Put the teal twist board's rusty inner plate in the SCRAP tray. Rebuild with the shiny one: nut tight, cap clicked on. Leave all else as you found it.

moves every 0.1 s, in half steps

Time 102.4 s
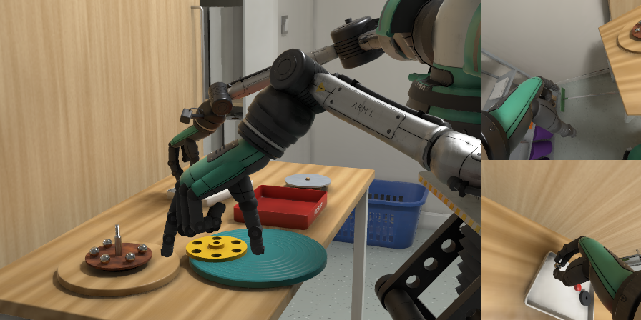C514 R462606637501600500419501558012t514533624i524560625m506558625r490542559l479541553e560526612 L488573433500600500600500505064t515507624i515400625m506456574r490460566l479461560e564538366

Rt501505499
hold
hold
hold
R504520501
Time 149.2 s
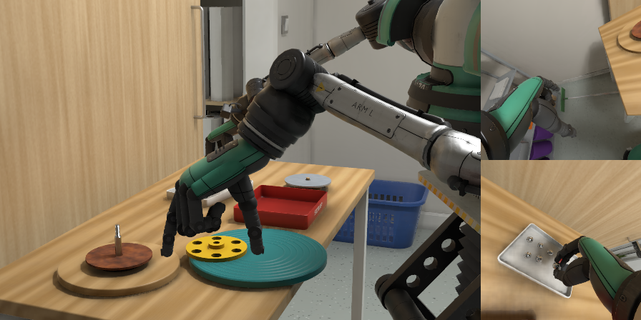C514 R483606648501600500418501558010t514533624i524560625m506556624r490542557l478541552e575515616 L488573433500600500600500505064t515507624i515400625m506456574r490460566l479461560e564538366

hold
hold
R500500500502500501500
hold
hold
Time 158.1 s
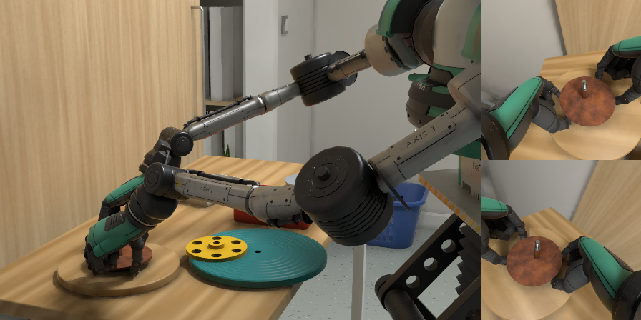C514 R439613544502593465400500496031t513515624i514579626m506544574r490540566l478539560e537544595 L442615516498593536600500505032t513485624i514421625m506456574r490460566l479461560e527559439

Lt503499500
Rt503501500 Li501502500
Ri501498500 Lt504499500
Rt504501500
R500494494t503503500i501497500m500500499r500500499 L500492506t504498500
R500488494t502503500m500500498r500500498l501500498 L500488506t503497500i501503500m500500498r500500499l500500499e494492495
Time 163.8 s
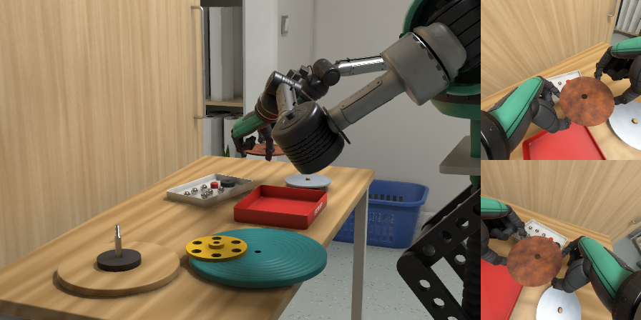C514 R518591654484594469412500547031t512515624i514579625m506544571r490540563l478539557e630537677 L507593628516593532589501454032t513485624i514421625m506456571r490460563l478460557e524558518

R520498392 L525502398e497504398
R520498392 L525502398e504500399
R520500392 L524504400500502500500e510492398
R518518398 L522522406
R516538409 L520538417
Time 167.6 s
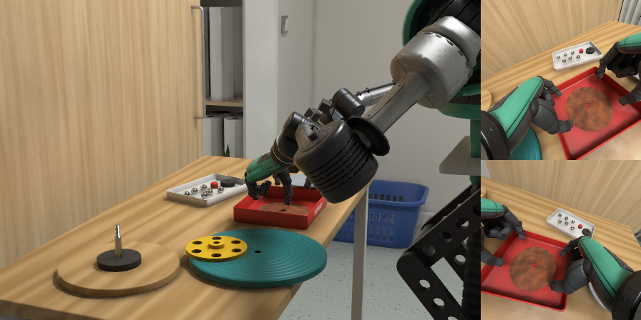C514 R526605623484593468411501546039t515510624i515584625m506543575r490540566l478539559e628549672 L514608596516593532589500454040t515491624i515416625m506456574r490460567l479461560e531559483

R502482501500500500500
R500498500
hold
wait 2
L500498503
R502500501
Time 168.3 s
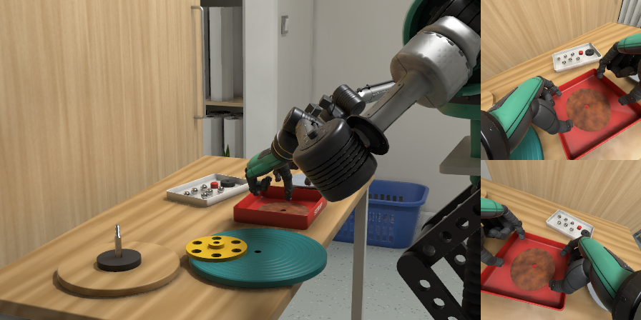C514 R526604623484593468411500546039t515510624i515584625m506543575r490540566l478539559e628549673 L514607596517593532589500454040t515491624i515416625m506456574r490460567l479461560e531559483

L500500503
hold
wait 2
R504488514t500506500i500494500 L507488516t500495500i500505500
R510478532t500510500i500490500m500500499r500500499e518470515 L514478536
R524480565t500502500i500498500m500500499r500499500 L528478576t500495500i500505500
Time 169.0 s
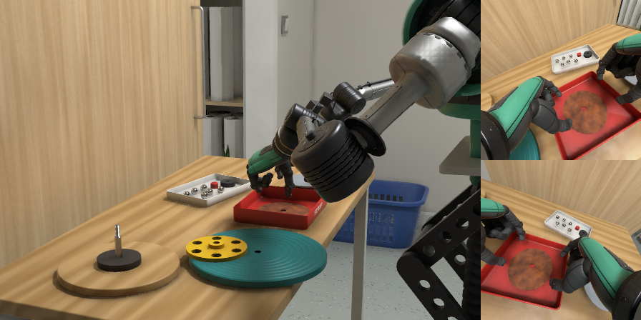C514 R527602626484593468411500546031t515515624i515579625m506543574r490540566l478539559e630546674 L515605599517593532589500454035t515488624i515419625m506456574r490460567l479461560e530560486

R537490593t500505500i500494500r500500499 L541488607t500496500i500504500r500500499e494530610
R542498611t500499500i500501500m500500501r500500501 L549494628t501488499i501512499m500500497r500500497l500500498e500528631
R543498614r500501500 L548498629t500499500i500502500m500501500r500500499l500500501e512522632
R542500611r500500501 L547502628i500496500m500500501r500500501l500500501e521516630
R542500608r500499500 L545504621l500500501e526506624
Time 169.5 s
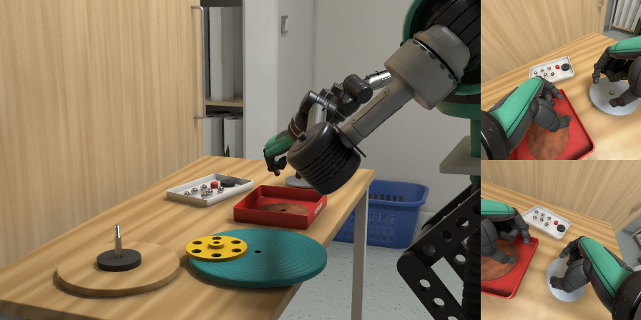C514 R537601653483593468411500546030t515516624i515578625m506543575r490540566l479539559e646533678 L526604630517593532589500454027t515482624i515425625m506457574r490460565l479461560e531566517

R542502608500498500500r500499500 L535510592
R540506604 L522516558
R530512580r500501500 L508518525
R518518547 L502514507
R509518521 L500508497
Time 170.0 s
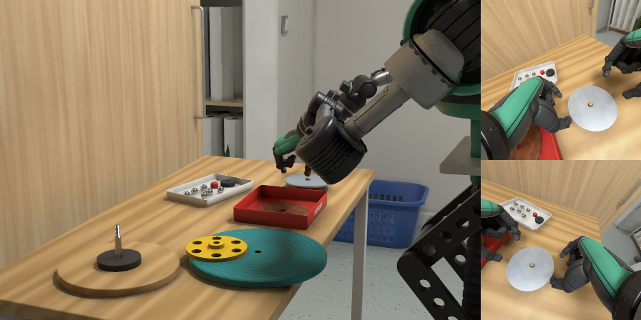C514 R545603675483593468411500546030t515515624i515578625m506543575r490540566l479539559e653527678 L531607644516593532589500454030t515484624i515422625m506456575r490460566l479461560e536567531

R503514505
R500506500
hold
hold
hold
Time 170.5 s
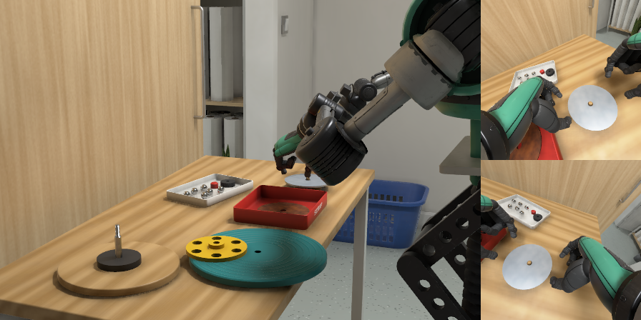C514 R545605676483593468411500546030t515515624i515578625m506543575r490540566l479539559e653527678 L531607643516593532589501454030t515484624i515422625m506456575r490460566l479461560e536567531

R504520493 L505520497
R507542485 L509540495
R507550488 L509550495
R502542494 L503540500500498500500
R501528498 L500528500
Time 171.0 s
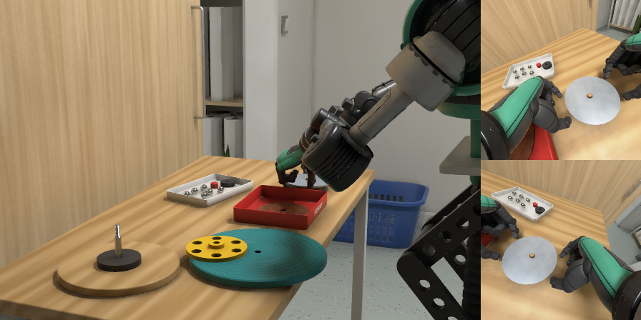C514 R546614674484593468411500546030t515515624i515578625m506543575r490540566l479539559e652530677 L532617643516593532589500454030t515484624i515421625m506456575r490460566l479461560e538570530

R501516498 L500514500
R497506495 L505504504
R493502489 L506502508
R493498486 L507500514e501494514
R495498488 L505500512498500499500
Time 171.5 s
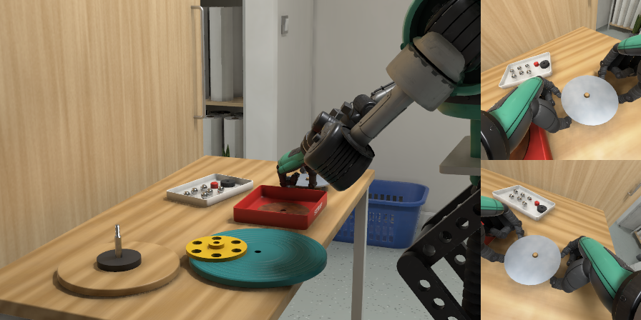C514 R545616672483593468411500546030t515515624i515578625m506543575r490540566l479539559e650532677 L534618645516593532589500454030t515484624i515421625m506456575r490460566l479461560e539570532

R495498491 L505498512
R495500491 L504498508
L503498505
Lt503500500i500501500
Rt502501500
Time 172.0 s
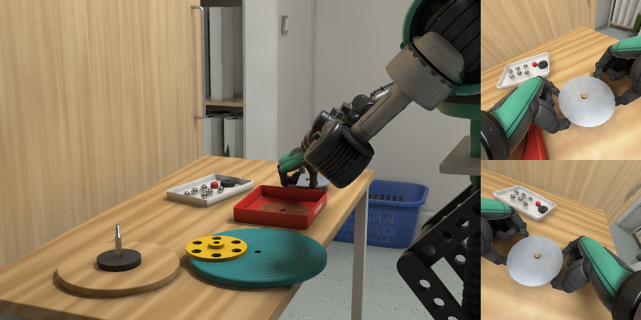C514 R545616671484593468411500546032t513515624i515579625m506543575r490540566l479539559e650533677 L534618646516594531589500454032t513485624i515421625m506456575r490460566l479461560e540569534

Lt504499501
Rt503501500i500498501 L502496501
R498496496 L503494503t504499501
R497492495 L502490504t505498500
R497486495t504501500 L502486504t505498500
R498482493i501497500 L503480503
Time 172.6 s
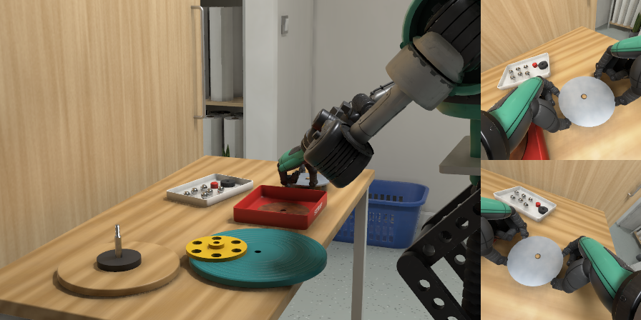C514 R545615671484593469411500546032t513515624i514580626m506543575r490540566l479539559e650532677 L534617646516594531589500454032t513486625i515421625m506456575r490460566l479461560e540569534

R500474494 L503472503503500500500t506498500
R498464496t505501501 L503462503t506497500i501502500
R497444495i502496499 L503444503
R497428495t505502500 L503426503t506497500e482480509
R497418495 L502416504i500502501
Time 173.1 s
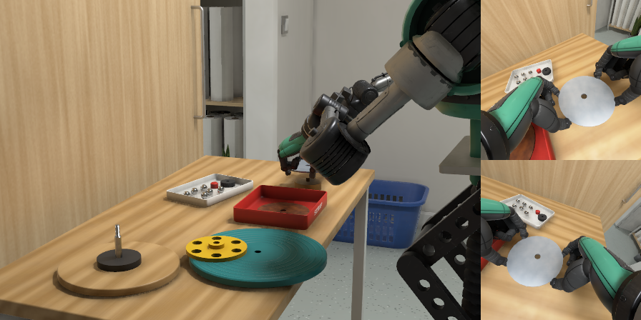C514 R545604671484594469411500546032t514514625i515579625m506543575r490540566l479539559e653528677 L534606646516593532589500455032t514486624i515421625m506456575r490460566l479461560e537567534

R497422495t505503500 L503420503
R497440495 L505440504t507497500
R498464496t505502500 L505462504t507496500i501502500
R500484494 L505482504
Rt505503500 Li501502499
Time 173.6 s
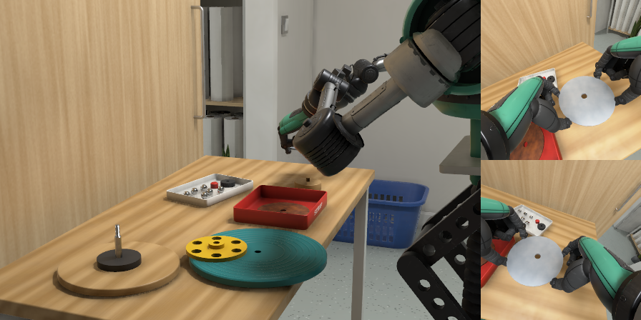C514 R545592671484594469411500546032t515515624i515579625m506543575r490540566l479539559e656523677 L534594646516593532589500455032t515485625i515421626m506456575r490460566l479461560e535564535

R498496493
Rt505503500 L503494503i501502499
hold
Ri501496501 Li501503500
B500502502
Ri502495500 B501504504
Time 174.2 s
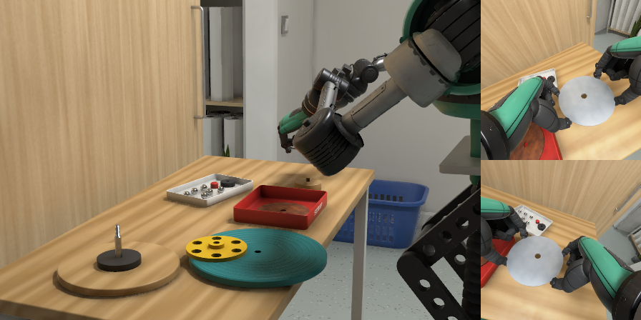C514 R545592671484593468411500546032t515515624i515579626m506543575r490540566l479539559e656523677 L534594646516593532589500455031t515485625i515422625m506456575r490460566l479461560e535564535

Lt506496499 B501506506
B501507507
Rt505504500 Lt506495500 B501509509
B501509510
B501510510
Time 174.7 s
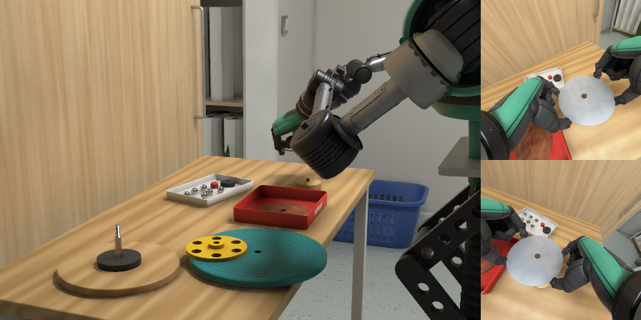C514 R539592666485594468410500543031t515515625i515579626m506543575r490540566l479539559e650523675 L529594640515593532590500457031t515485624i515422625m506456575r490460566l479461560e533564530

B501511510
B502511511
Ri501495499 B502510511
B502510510
Rt505504499 B501510510
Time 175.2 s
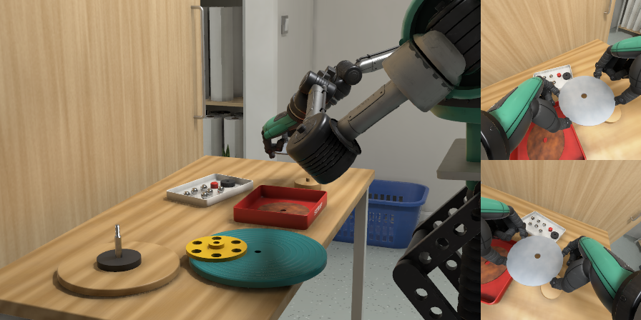C514 R532592658486594468408500540031t515515625i515578625m506543575r490540566l479539559e643523672 L523594633514593533592500460031t515485624i515422625m506456575r490460566l479461560e531564522

B501509509
B501507508
B501506506
Rt505503500i501495500 B500505504
B500503502
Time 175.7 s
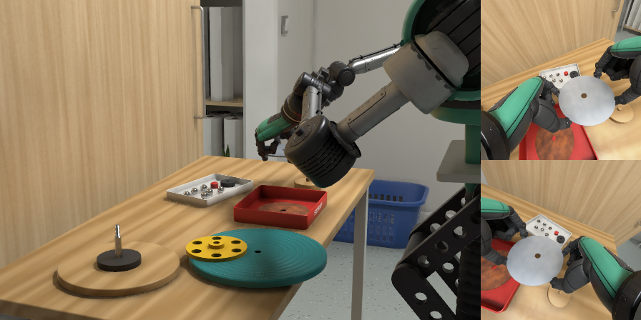C514 R527592653487594467407500538030t515516624i515578625m506543575r490540566l479539559e638523669 L519594627513593533593500463031t515485624i515422625m506456575r490460566l479461560e530564517

hold
B500501502
Rt505503501 B500503503
B501504504
R496496492500500500500i501496501 B501506506
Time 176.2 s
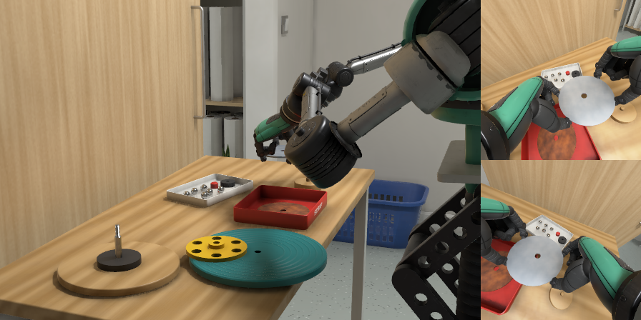C514 R526592652487593467407500537031t515515625i515578625m506543575r490540566l479539559e636523669 L518594626513593533593500464031t515485624i515422625m506456575r490460566l479461560e530564515

B501507507
B501509509
B502509509
Ri501495499 B502510510
B501511511
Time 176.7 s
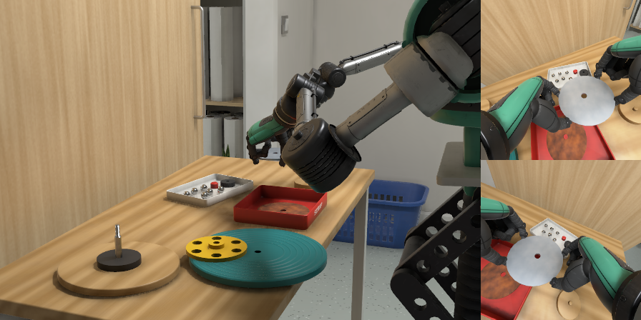C514 R520592645488594467406500534031t515515625i515578626m506543575r490540566l479539559e630523666 L513594619512593534594500466031t515485624i515422625m506456575r490460566l479461560e528564509

Rt505504499 B501511511
B501511511
B502510510
B501510510
Ri501496500 B501508508
